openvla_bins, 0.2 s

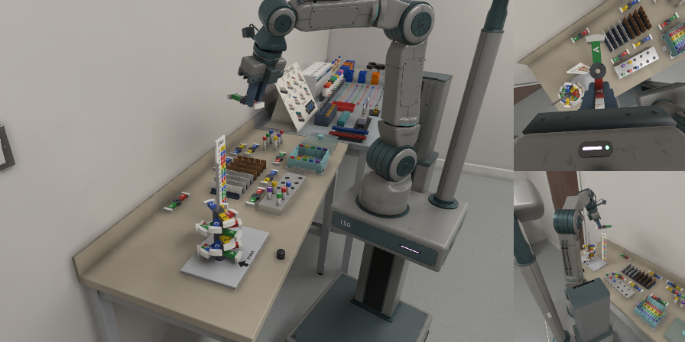R -9 -184 976, -24 71 66, 75 -29 59, 14. Base. Camera 1491, 2 -89 -46

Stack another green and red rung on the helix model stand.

119 150 99 128 104 115 0 128 128 128
